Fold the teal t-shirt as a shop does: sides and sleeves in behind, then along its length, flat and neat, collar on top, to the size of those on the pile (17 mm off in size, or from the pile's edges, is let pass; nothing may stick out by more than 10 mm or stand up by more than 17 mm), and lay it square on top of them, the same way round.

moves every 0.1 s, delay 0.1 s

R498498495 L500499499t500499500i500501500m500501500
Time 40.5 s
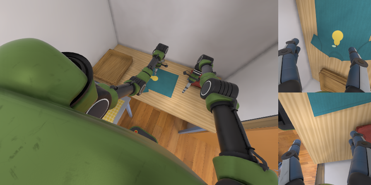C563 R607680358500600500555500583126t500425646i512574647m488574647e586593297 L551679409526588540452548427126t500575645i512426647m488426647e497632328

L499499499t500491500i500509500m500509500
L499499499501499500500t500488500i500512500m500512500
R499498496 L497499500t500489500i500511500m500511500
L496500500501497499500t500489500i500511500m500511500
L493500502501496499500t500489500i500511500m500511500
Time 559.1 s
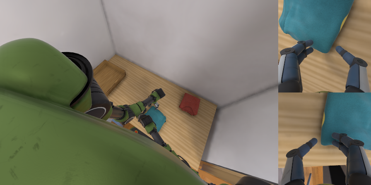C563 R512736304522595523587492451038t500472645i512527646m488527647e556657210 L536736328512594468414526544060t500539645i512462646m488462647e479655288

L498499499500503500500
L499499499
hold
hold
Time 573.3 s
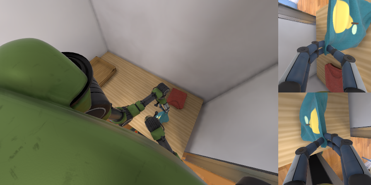C563 R538704281552586498569457442001t500491646i512507648m488510648e563655198 L559704308541565436449574543000t500512646i512494647m488495647e475656286

hold
hold
hold
hold
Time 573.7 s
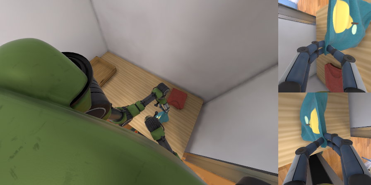C563 R538704281552585498569457442001t500491646i512507648m488510648e564655197 L560704307541565436449574543000t500512646i512494647m488495647e476656285

R500499499 L500499499
R500498499 L500498499
R501497498500499500500 L500497499500499500500
R502496498500498499500 L500495499500498499500
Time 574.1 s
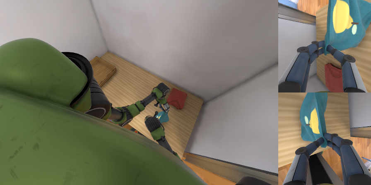C563 R538704281552586498569457442001t500491646i512507648m488510648e564655198 L560704307541565436449574543000t500512646i512494647m488495647e475656285

R503493497499497499500 L500493499499497499500
R505491496499497499500 L501491498499497499500
R507489495498496499500 L502489498499496499500
R509487494498495498500 L502487498499495498500
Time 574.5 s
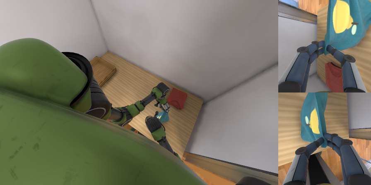C563 R540702281552585499570456445001t500491646i512507648m488510648e564655196 L560702307544564437448575541000t500512646i512494647m488495647e475656285

R512486494498492497500 L503486499499492498500
R514487493498489496500 L502487499499489498500
R517489493498486496500 L502489500499486498500
R519491493498484495500 L501491500499484498500
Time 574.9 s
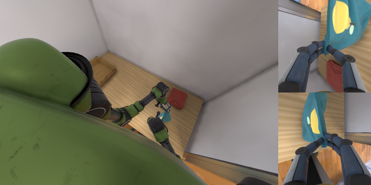C563 R544697279555584501574452452000t500491646i512507648m488510648e565654193 L561697307550563441446576535000t500511646i512494647m488495648e473656284

R521493493497482495500 L501493500499482498500
R522494493497482494500 L501494501499482499500t500475487
R522495494497482495500 L501495501498482499500
R522495495498482495500 L502495501498482499500
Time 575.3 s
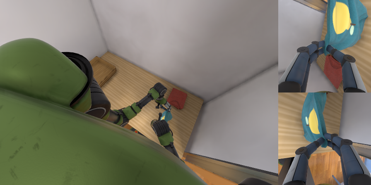C563 R551694277558581510579447469000t500491646i512507648m488510648e566652187 L562695308562561452441578523000t500511645i512494647m488495647e468657280

R522496496498482495500 L501495501499482499500
R522496498499482494500 L501496502500482499500
R522498501499482494500 L501497502500482499500
R522498504500481494500 L501498503499482500500
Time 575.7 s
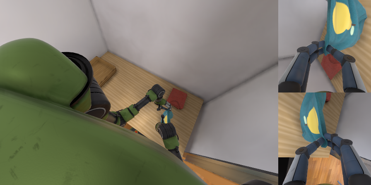C563 R559693276559578521580442488000t500492646i512507647m488510648e564650180 L563693309572560465439579509000t500511645i512494647m488495647e464657277

R523499505500481494500 L501498503499481501500
R523499507501482494500 L501499504499481501500
R523499507501482494500 L502499504500482501500
R523499508501482494500 L502499503500482501500
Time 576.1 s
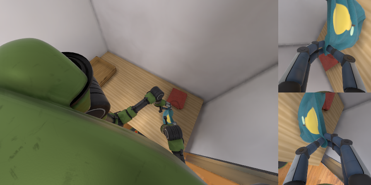C563 R567693278558574535577436506000t500492646i512507647m488510648e559648175 L564693311578560482438578494000t500511645i512494647m488495647e461657275

R523499508500481494500 L502498503499482501500
R523499508500482494500 L502498504499482500500
R523499509501482494500 L502499505499482500500
R523500511501482495500 L502500505500482501500
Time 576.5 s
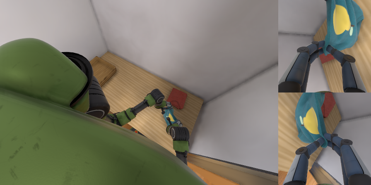C563 R576692282554570548569431522000t500492646i512507647m488510648e551647173 L565692312579561499440577480000t500511645i512494647m488495647e458657274

R521500514501482496500 L502499505500482501500
R520499516501483497500 L502499506499482501500
R519499518501483497500 L503499506499483500500
R519499520501483497500 L504499507499483500500
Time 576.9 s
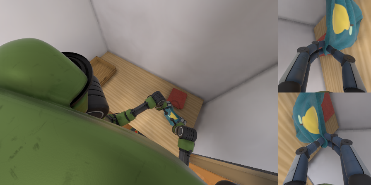C563 R583692286546566559560428535000t500492646i512507647m488509648e542649178 L566692315577562516445576467000t500511645i512494647m488495647e457657274

R519499521501483498500 L504500507499483501500
R518499521501484498500 L503499508499483501500
R518500520501484498500 L503499507499484501500
R517500520501485498500 L503499507500485500500
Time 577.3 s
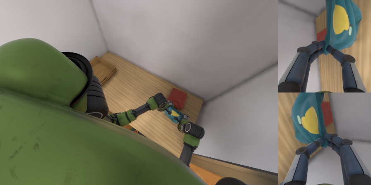C563 R590692294534565568550426545000t500492646i512506647m488509648e540652187 L568692318571563530452575455000t500511645i512494647m488495647e458657274

R516499518501486498500 L503499506500486500500
R514499516501487498500 L502500505500487500500
R511499514501489499500 L501500504499489501500
R509499511501491499500 L501499503499491501500
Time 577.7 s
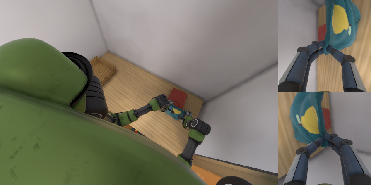C563 R595692300523563574539424552000t500492646i512506647m488509648e542655197 L569692320565564542461575447000t500511645i512494647m488495647e460657275

R506499508500494499500 L501499502500493500500
R505499505500496499500 L501499501500495500500
R502499503500497499500 L499499501500497500500
L499499501500498500500
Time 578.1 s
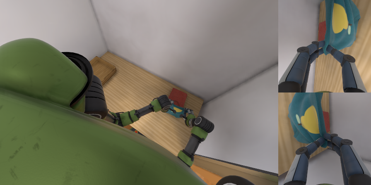C563 R598692304517562576534424555000t500492646i512506647m488509648e545656202 L569692322560564548465575443000t500511645i512494647m488495647e462657276

R500499501
hold
hold
hold
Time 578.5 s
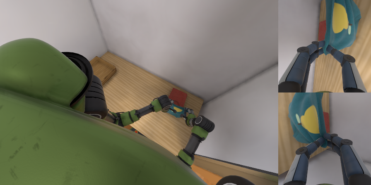C563 R598692305516562577533423555000t500492646i512506647m488509648e545656203 L569692322559564549466574442000t500511645i512494647m488495647e462657276

hold
hold
L498499499
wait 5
L499500500
R500500500
R500502502 L499502502
R501503504 L500503504
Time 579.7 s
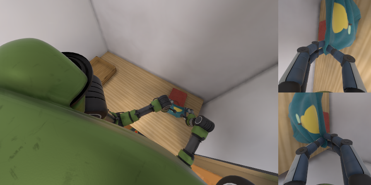C563 R599692305516562577533423555000t500492646i512506647m488509648e545656203 L569692322559564549466574442000t500511645i512494647m488495647e462657276

R501505507500499500500 L500505507
R502507509 L501507509500499500500
R503509512 L502509512
R504510514501499500500 L503510514
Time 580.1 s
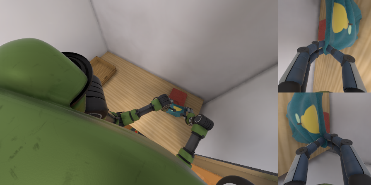C563 R599695308515562577532423556000t500492646i512506647m488509648e547656204 L570695325559564549466574442000t500511645i512494647m488495647e463657276

R505510516500499501500 L504510516500499501500
R506509517 L506509516
R508507518 L507507517
R509506518499500500500 L508506518499500500500
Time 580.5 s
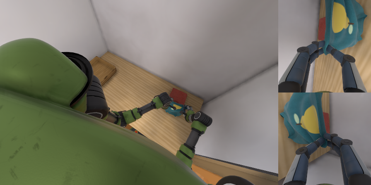C563 R601698314514562577532424556000t500492646i512506647m488509648e550657209 L572698330558565549466574442000t500511645i512494647m488495647e467657278

R509505518 L508505518
R509505518499500500500 L509505518498500500500
R509505518499500501500 L509505518499500501500
R509505518 L509505519499500501500
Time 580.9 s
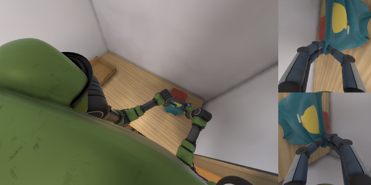C563 R605701321514563576533425557000t500492646i512506647m488509648e555657217 L576701338558566548466573440000t500511645i512494647m488495647e473656281

R509505518499500501500 L509505519
R509506518 L509505518499500500500
R510506517498500500500 L508507517
R510507517 L509508517499500501500
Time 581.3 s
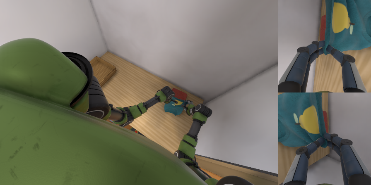C563 R608703327513564576534425558000t500492646i512506647m488509648e558657222 L579703344557567547466572440000t500511645i512494647m488495647e477655284

R509509516498500500500 L509509516499500501500
R509510516499500501500 L509509516
R509510515499500501500 L508510516499500500500
R509510515499500501500 L508510516499500500500
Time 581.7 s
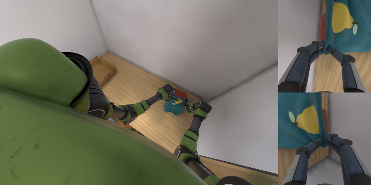C563 R611706333512566574534427559000t500492646i512506647m488509648e563656228 L582706349557568547465571439000t500511645i512494647m488495647e482654288

R509510515498500501500 L508510515499500501500
R509509515 L508510515
R508509514 L508509514499500501500
R507508512499500500500 L506508512
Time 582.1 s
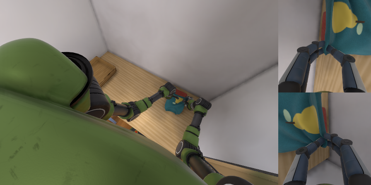C563 R615710338511567573535428560000t500492646i512506647m488509648e567654235 L585710355556569546464570438000t500511645i512494647m488495647e488652292

R505505509 L505505509
R504504506499500500500 L503504506
L502502504
R501501502
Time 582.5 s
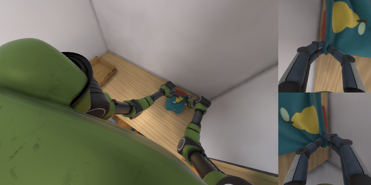C563 R617713341511568573535429561000t500492646i512506647m488509648e570652239 L587713358556570545464569438000t500511645i512494647m488495647e491650295

hold
hold
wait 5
R500500500 L499500501
R501501501 L500501502
